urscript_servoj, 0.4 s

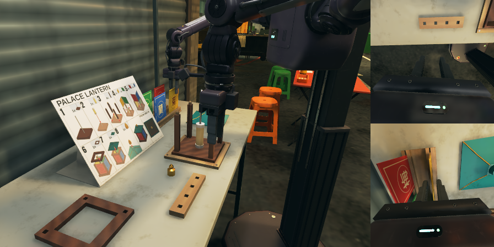R joints 98 66 -121 84 -65 5 46, 474 -448 935, 1 -1 -100, -88 47 -1, 20. L joints 123 66 -133 111 -74 8 -83, 431 343 1031, 0 0 -100, -56 -83 0, 34. Torso joints 825. Base. Camera 577 909 1295, -11 -92 -37, -99 12 2
servoj([1.7035, 1.1493, -2.1189, 1.4639, -1.1424, 0.0883, 0.8092]) # right
rq_move(209) # right
servoj([2.1546, 1.1443, -2.3235, 1.9299, -1.2908, 0.1363, -1.4507]) # left
rq_move(175) # left
set_torso([0.825])
set_base([0.000, 0.000, 0.0000])

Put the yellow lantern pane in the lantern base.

rq_move(255) # right
set_base([0.000, 0.000, 0.0004])
